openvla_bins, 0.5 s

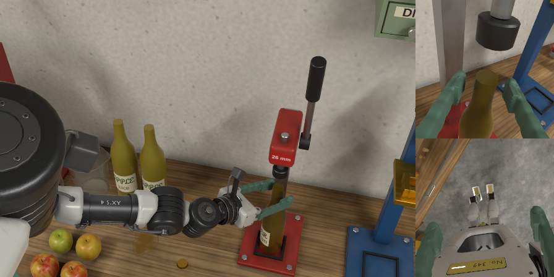R -187 146 484, 1 73 68, 50 59 -64, 124. L 175 138 1234, 78 -15 61, 57 56 -60, 54. Camera 1183, -1 -73 -68

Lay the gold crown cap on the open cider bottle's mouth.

128 128 128 128 128 128 255 101 141 115 128 128 128 111
